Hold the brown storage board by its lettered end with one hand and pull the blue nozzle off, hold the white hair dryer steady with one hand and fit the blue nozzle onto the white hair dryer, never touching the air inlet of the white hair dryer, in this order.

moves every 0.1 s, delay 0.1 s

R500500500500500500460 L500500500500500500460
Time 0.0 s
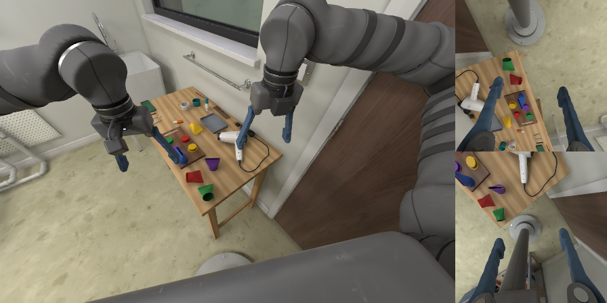C549 R526577322500600500598500519124e608526317 L446586309500600500402500481124e370532277

R493503502501499500460 L499503508501498499460
R482506506502497501460 L497507520503494497460
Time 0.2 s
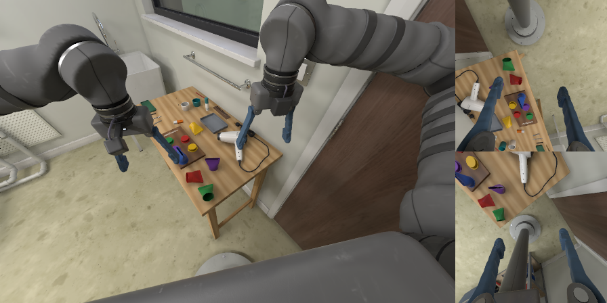C549 R525577323500600500598500519124e607526317 L446586310500600500402500481124e370533277

R468512512503495502500 L495513536505490495500
R455516516504494503460 L492518551508486493500
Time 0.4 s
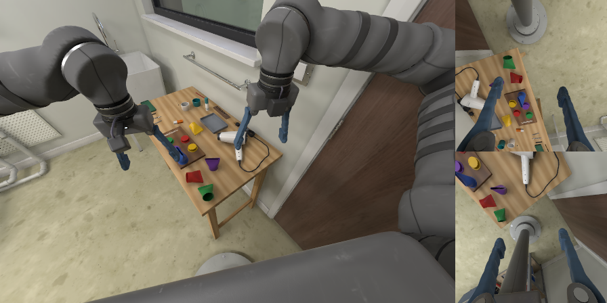C549 R522579328499600501598500521100e605527324 L446588319502600502403503476124e370535281

R447520519505493504478 L491522560509483491500
R443522521505492504500 L490524565510482491500
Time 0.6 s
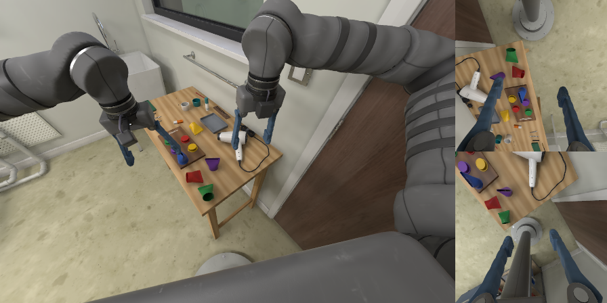C549 R513582327498600504597501525084e597527323 L444591324506600507406508468110e369538277

R442524522505492504500 L489525566510482491460
R443525523505492504500 L488526566510483492460
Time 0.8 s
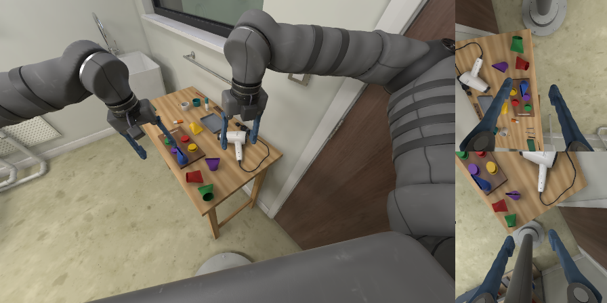C549 R504586330496600506596503530078e590529327 L443595334510599512410515459070e369542277

R444527523505492505500 L487528566510484492460
R446528524506492505500 L486529565510484492460
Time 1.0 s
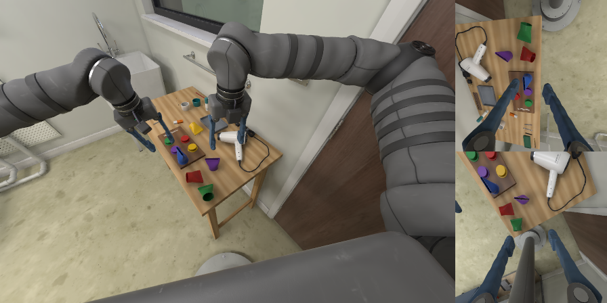C549 R495590334493599508594504534078e582531330 L441599345513597518415521452030e370546278

R447530525506491505500 L486530564510485492469
R448532526507490506500e463525510 L485531563509485492500e508533507
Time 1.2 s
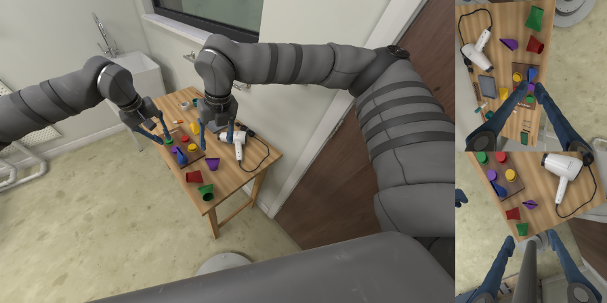C549 R486594338491599511592505538078e576534332 L438604355516596524420527446000e371551279

R449534527509487507500e467528509 L484532562509485493500
R450535528510485508500e472530507 L484533562509485493500
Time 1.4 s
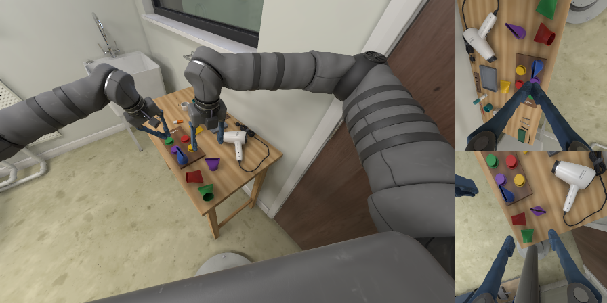C549 R478600342487598513590506544078e570538333 L436609365518594529426532441000e372556281

R452535528511484508500e476530505 L483535561509485493500
R454535528512483509500e480531503 L482536560509485493500
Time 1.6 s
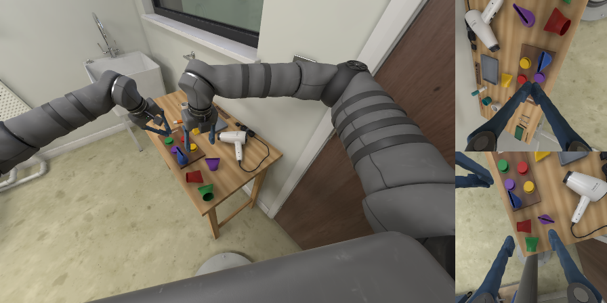C549 R470605346482597517585507552078e565542334 L433614375519592534432537436000e375561283

R457535528512482509500e484533502 L481536559510485493500
R459534528512482509500 L481537559510485493500
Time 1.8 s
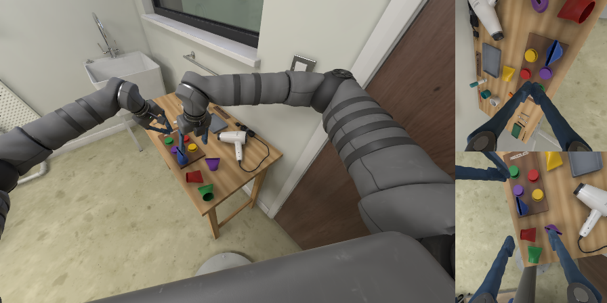C549 R463611351476595521579507560078e562547334 L430620384519590540439543433000e378565285

R462534527512482509500 L481538558510484492500
R464534526512482509500 L480539557510483492500
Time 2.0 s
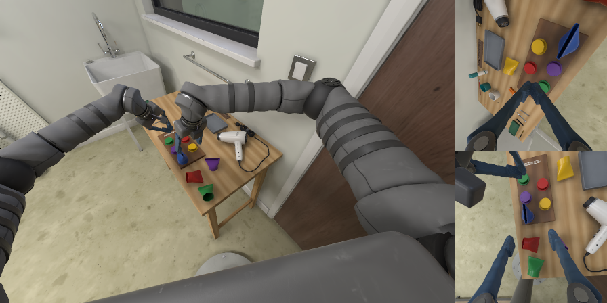C549 R456616355469592524573506568078e559552335 L427626394519587546447548430000e382570287

R467534525513482509500e493530498 L479539556510482491500
R467534525513482509500e492522498 L479540555511482491500
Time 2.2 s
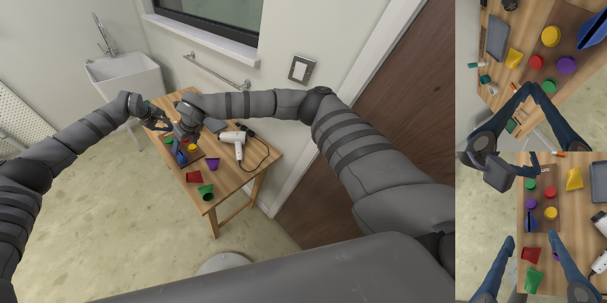C549 R450622359463589526565505576078e558557334 L424632403519584551456554428000e386575289

R471531523512483509500e492514498 L480537551510483492500
R475527520510485508500e491508499 L483533544509485494500
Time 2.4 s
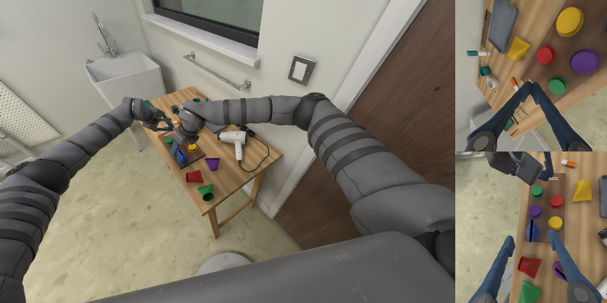C549 R445627363456585528557503582078e556560334 L420638411518580557466560427000e392579292

R482518515507489506500e493504499 L488523532507489496500
R490510509 L493514518
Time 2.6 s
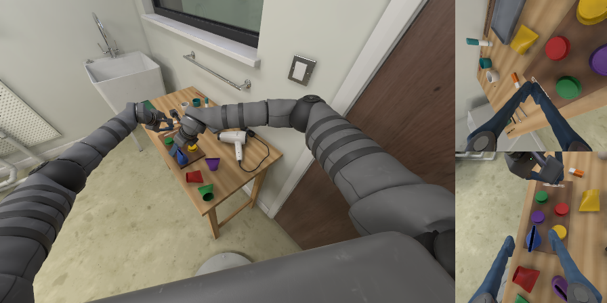C549 R442631365451582528551501586078e555561334 L418643417516577561473563427000e398582295

R496504505
hold
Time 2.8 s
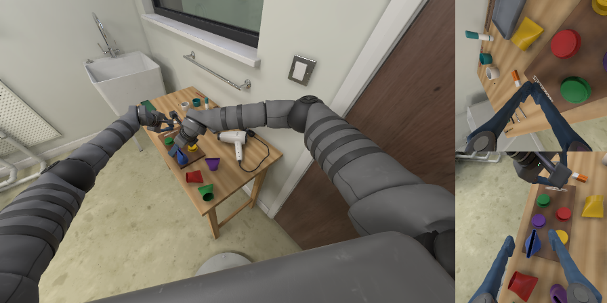C549 R441632366449581528549500587078e554561334 L417644419515576563475565428000e400583295

L500500501501499500500
L500500501
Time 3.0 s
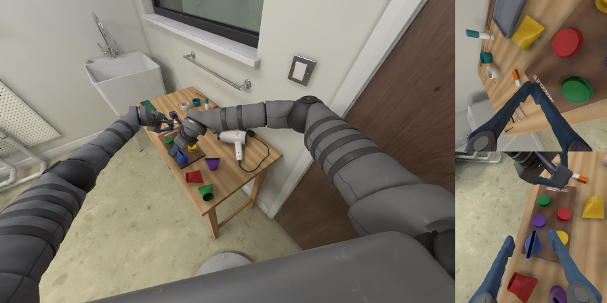C549 R441632367449581528549500587078e554561334 L417644419515576563475565428000e400583295

hold
R500502500 L500503500
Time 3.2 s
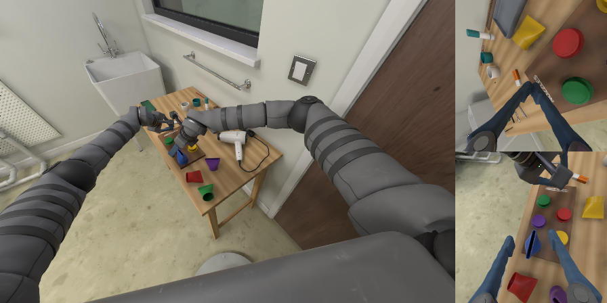C549 R441632367449581529549500587078e554561334 L417644419515576564475565428000e400583295

R500507500 L500512500
R500515500 L500521500
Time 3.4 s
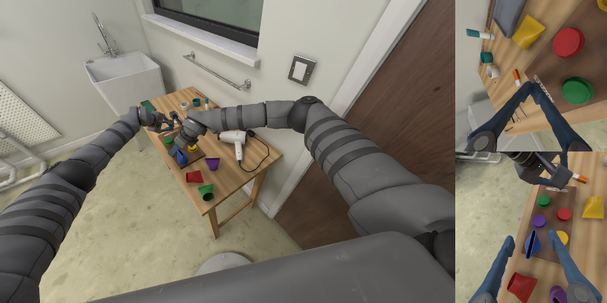C549 R441633367449581529549500587078e554562334 L417645419515576564475565428000e401583295

R500524500 L500524500
R500530500e495512498 L500522500
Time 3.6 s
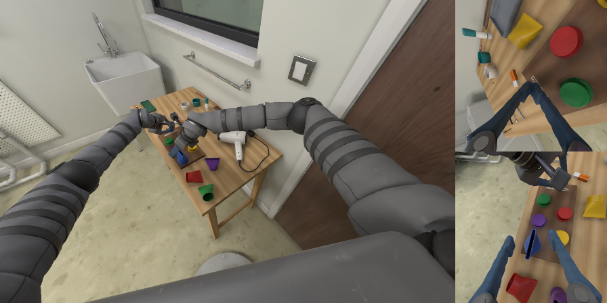C549 R441636367449581528549500587078e554563333 L417649419515576564475565428000e403585296

R500533500e493510498 L500517500
R500534500e493511498 L500513500
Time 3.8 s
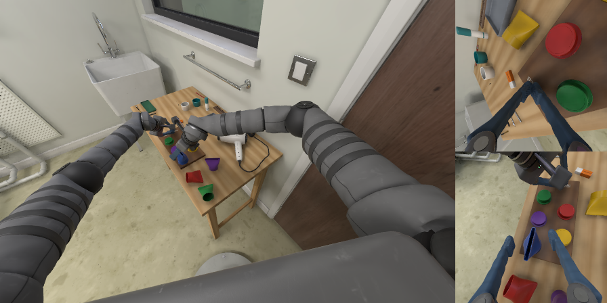C549 R441641367449581528549500587078e553565333 L417652419515576564475565428000e404586296

R501531500 L500510500
R500525500 L500510500
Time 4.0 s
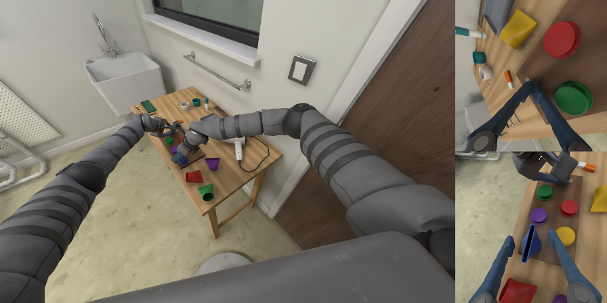C549 R441647371449581528549500587078e552567337 L418653424515575564475566429000e405586300

R500516500
L500511499
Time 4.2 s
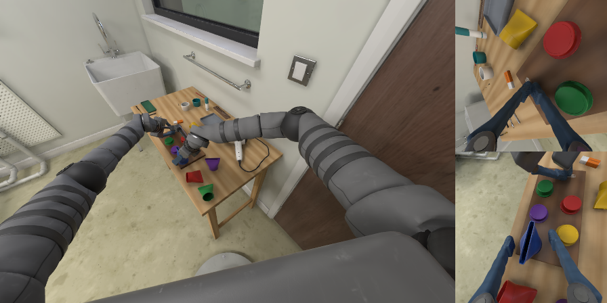C549 R441650371449581529549500587078e552569337 L418653424515575564476566429000e406586301

hold
hold
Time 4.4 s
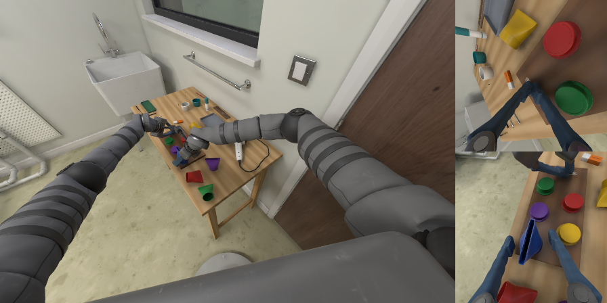C549 R441651371449581529549500587078e552570337 L418653424515575564476566429000e406586301

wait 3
R499501502
hold
hold
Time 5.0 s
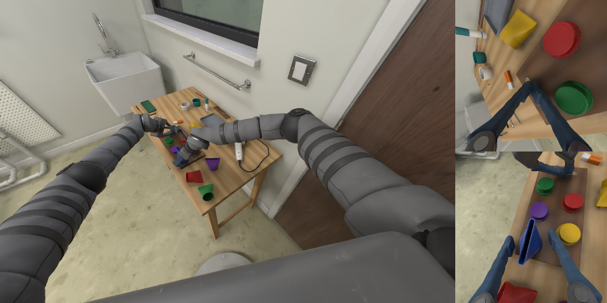C549 R441651371449581529549500587078e551570337 L418653424515575564476566429000e406586301

hold
R500501501500500500460
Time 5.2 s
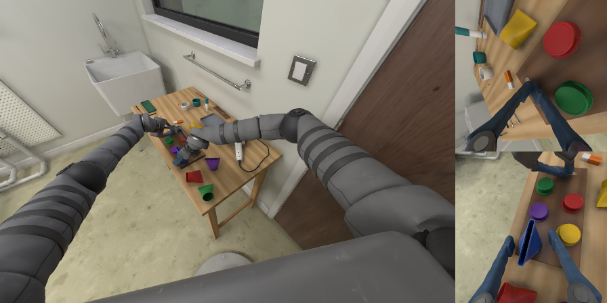C549 R441651371449581529549500587078e551570337 L418653424515575564476566429000e406586301

R500501501500500500460
R500502501500500500460
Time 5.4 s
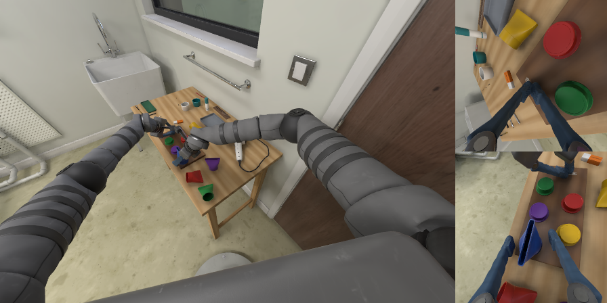C549 R441651371449581529549500587071e551570337 L418653424515575564476566429000e405586301

R500502501500500500460
R501501502500500500460 L500511499
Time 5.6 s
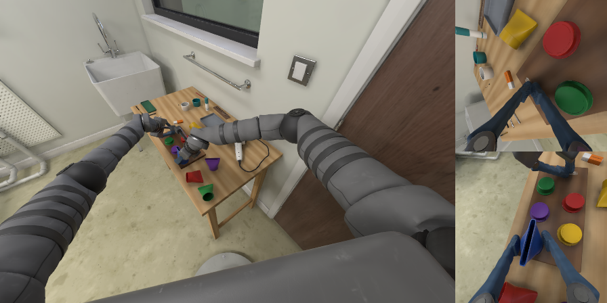C549 R441651371449581529549500587048e551570337 L418653424515575564476566429000e406586301

R500501501500500500490
R500501501500500500490
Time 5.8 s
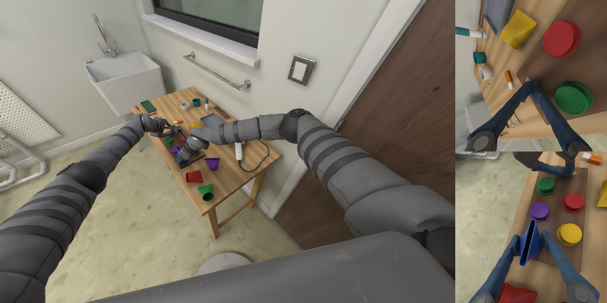C549 R441651371449581529549500587047e551570337 L418653424515575564476566429000e406586301

R500501501500500500490
R500501501500501500500
R501500502500508500500
R501499502500516500500
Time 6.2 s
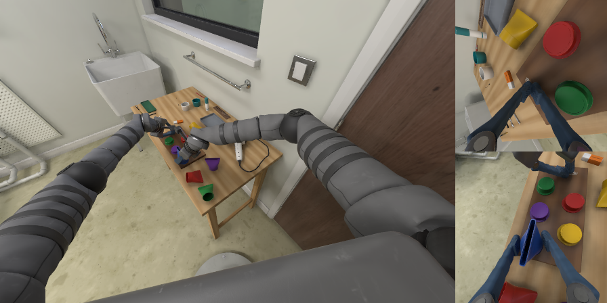C549 R441651371449581529549500587047e551570337 L418653424515575564476566429000e406586301

R501497503500522500500
R502495503500525500500
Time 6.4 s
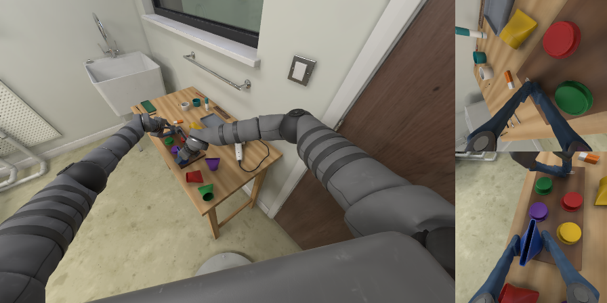C549 R441651371452581533557500582047e550570336 L418653424515575564476566429000e406586301

R502494503500525500500
R501492502500525500500
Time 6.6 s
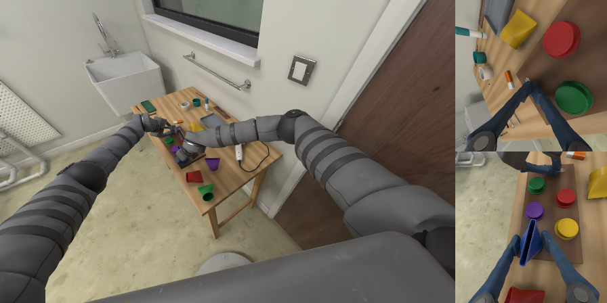C549 R442651372457581539568500574047e547570336 L418653424515575564476566429000e406586301

R501488502500522500500
R500484501500517500500e484484501
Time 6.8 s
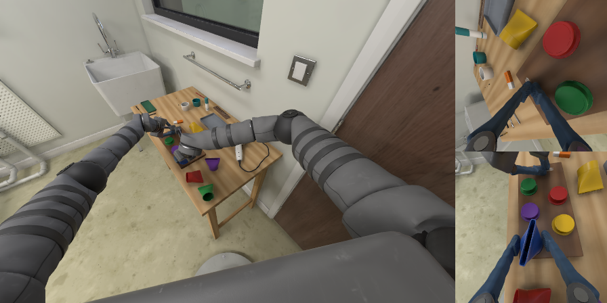C549 R442650372463581545577500564047e544570336 L418653424515575564475566429000e406586301

R500477501500511500500e489475503
R500474500e494472504
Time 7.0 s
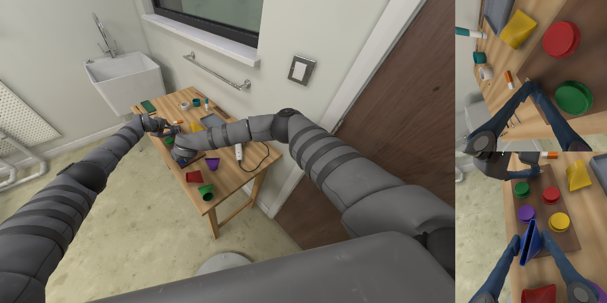C549 R442646372467581548583500556047e542566336 L418653424515575564475566429000e406586301

R500478500
hold
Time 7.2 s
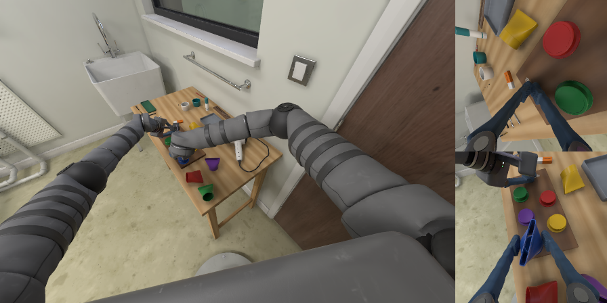C549 R442642372468581550584500554047e542562337 L418653424515575564476566429000e406586301

hold
hold
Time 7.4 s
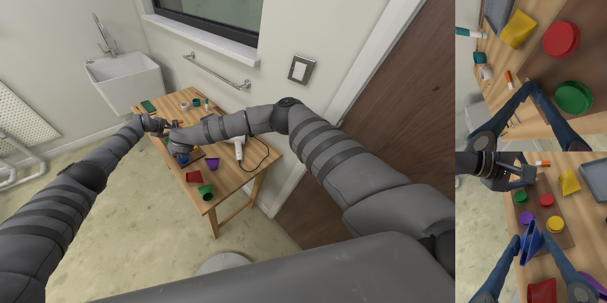C549 R442640372469581549584500554047e542561337 L418653424516575564476566429000e406586301

hold
hold
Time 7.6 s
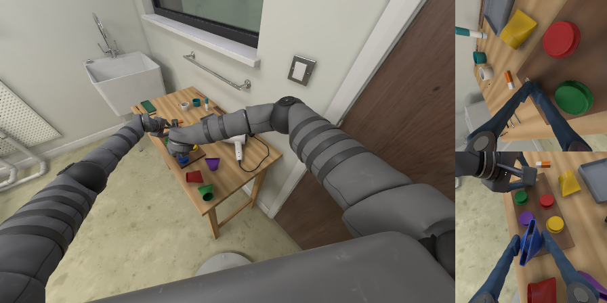C549 R442640372469581549584500554047e542561337 L418653424516575564476566429000e406586301

R504494499 L503497498499500500540
R508488497501499499500 L507482497498500500540
R515480494502498498500 L514461495498500499540
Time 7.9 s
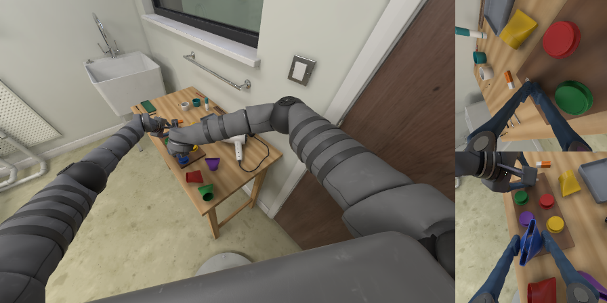C549 R442639372469581549584500554047e543559337 L418653424515576563476565428000e405586300

R520477490502498498500 L520443495498500498540
R525477488503498497500 L532443491496501496540
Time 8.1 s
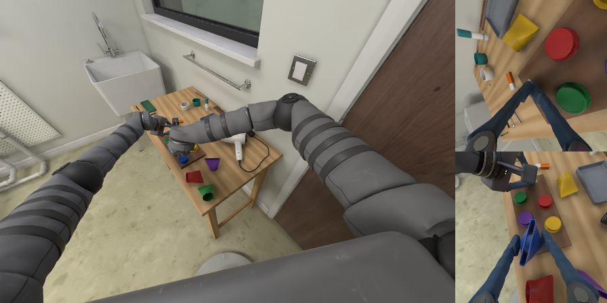C549 R444636366469581550584499555047e545556333 L420646419516576563476565428006e400583295

R528480487503498496500 L545453487494501495540
R531483485503497496500 L558469484492502493539e504488506
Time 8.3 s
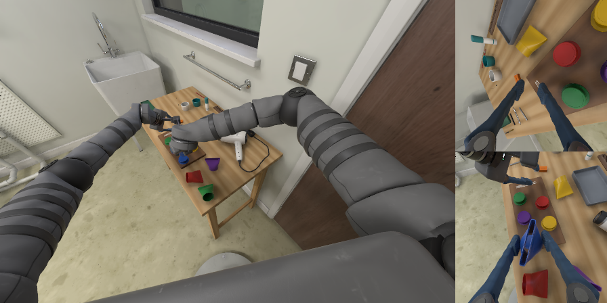C549 R448632364469580551583497556047e549552334 L425637417518577561477564427045e398579295

R532485484503497496500 L567484482491502493500e513496508
R534487484504497496500 L572496480490502492500
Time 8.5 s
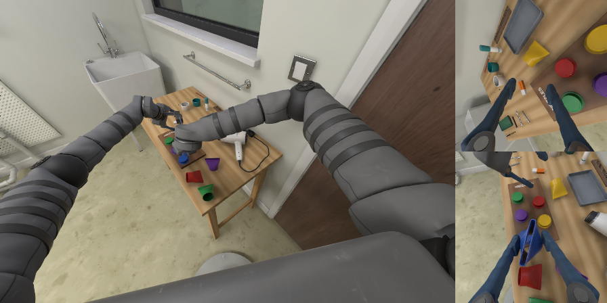C549 R453629362470580552582494557047e553549334 L434632415521579558479562424079e399578297

R534489484504497495500 L573500480491502492500
R534490484504497495500 L573502480491502492500
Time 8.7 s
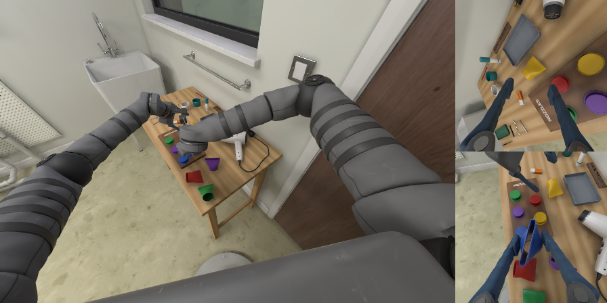C549 R459627359471579553581491558047e557545334 L446631412525581554481558421079e403578298

R534490484504497495500 L573503480491502492500
R534490484504497496500 L574503480490502491500
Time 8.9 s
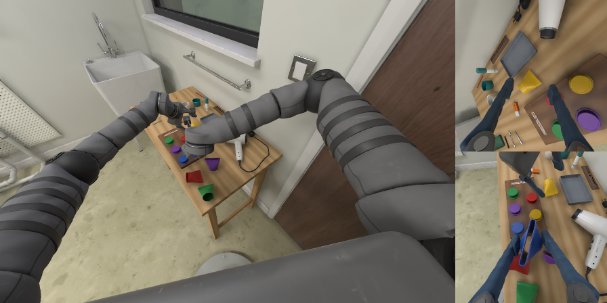C549 R464625357472579555579487559047e560542334 L457632409529582550482555419079e407578300

R534490483504497496500e523485497 L574503480490502491500
R534490484503498495500e522486497 L573503480490502492500
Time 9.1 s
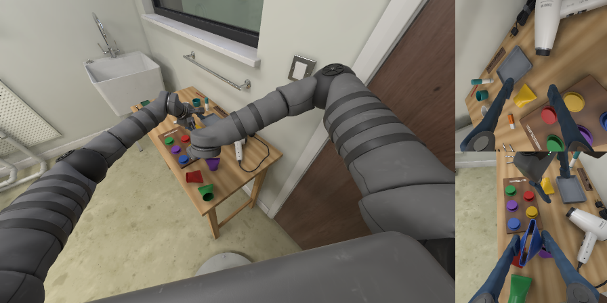C549 R470624354472578556578484561047e564540334 L469632406533583545484552416079e412579302

R533490484503498495500e521486496 L572503480491502492500
R529491486503498496500e518486496 L564502482492502493500
